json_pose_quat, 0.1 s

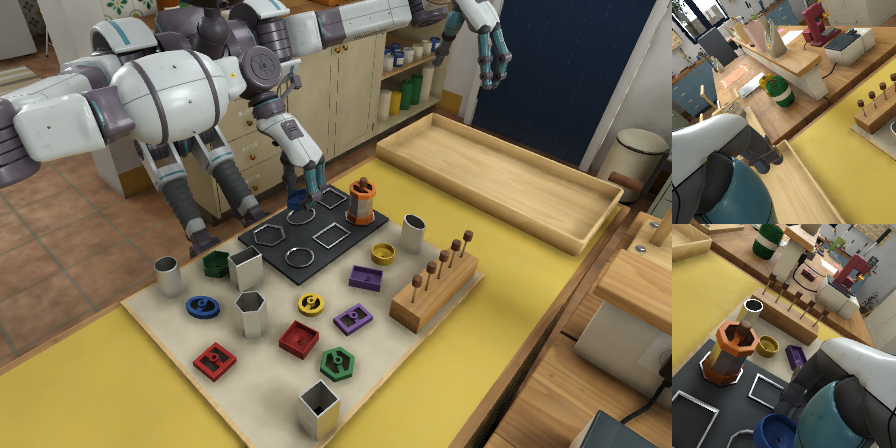R 601 -63 94, 1 -1 -100, 100 2 1, 36, tips 21 27 153, 30 83 155, 5 84 154. L 673 323 295, 0 0 -100, -100 4 0, 119, tips 21 14 152, 30 -130 154, 6 -130 154. Camera 1202 -523 651, -56 52 -64, 66 75 4
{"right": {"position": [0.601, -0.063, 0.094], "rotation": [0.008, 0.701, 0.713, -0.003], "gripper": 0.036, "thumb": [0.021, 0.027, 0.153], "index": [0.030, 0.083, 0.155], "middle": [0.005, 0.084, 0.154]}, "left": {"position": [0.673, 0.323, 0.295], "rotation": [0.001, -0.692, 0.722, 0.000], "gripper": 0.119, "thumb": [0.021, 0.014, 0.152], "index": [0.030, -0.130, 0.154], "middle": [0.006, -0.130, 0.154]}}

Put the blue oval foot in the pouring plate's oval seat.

{"right": {"position": [0.592, -0.056, 0.068], "rotation": [-0.001, 0.673, 0.740, 0.000], "gripper": 0.021, "thumb": [0.023, 0.042, 0.151], "index": [0.030, 0.073, 0.153], "middle": [0.006, 0.079, 0.152]}, "left": {"position": [0.674, 0.323, 0.295]}}
